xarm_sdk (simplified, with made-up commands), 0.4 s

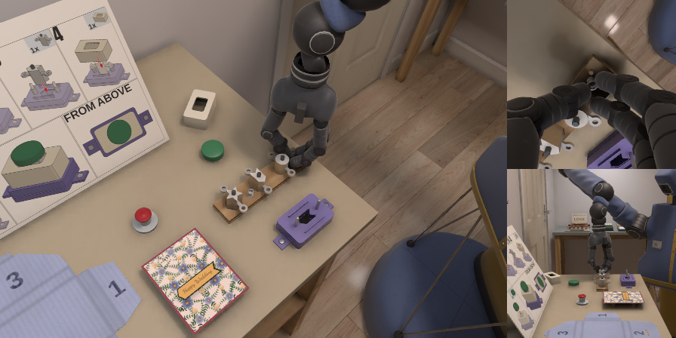R 635 -59 37, 2 8 -100, -97 23 0, 1, tips 0 -12 176, 15 13 179, -15 9 177. Base. Camera 745 438 665, -5 -59 -81, -100 0 6
arm.set_servo_cartesian([634.6, -59.2, 37.4, -179.9, 4.8, -103.3])
arm.set_gripper_position(3)
arm.move_thumb(0.0, -11.9, 176.2)
arm.move_index(15.2, 13.0, 178.6)
arm.move_middle(-15.2, 9.3, 177.4)
base.move(0.0, 0.0, 0.0)

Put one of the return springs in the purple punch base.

arm.set_servo_cartesian([630.1, -48.5, 85.8, -180.5, 4.5, -101.9])
arm.set_gripper_position(0)
arm.move_thumb(0.0, -8.8, 175.2)
arm.move_index(15.2, 9.1, 177.2)
arm.move_middle(-15.2, 10.1, 177.3)
